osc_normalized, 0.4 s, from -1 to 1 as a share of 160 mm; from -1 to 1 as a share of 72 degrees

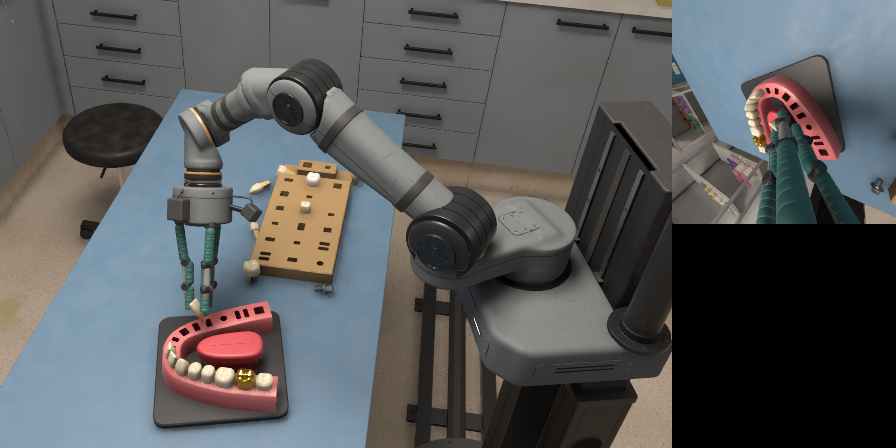R 584 -65 956, 6 56 -83, 39 -77 -50, 22. Base. Camera 505 818 1869, -13 -76 -64, -99 12 5

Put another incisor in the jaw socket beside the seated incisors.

[0.254, 0.178, -0.029, 0.042, -0.168, 0.405, 0.73, 0.000, 0.000, 0.000]
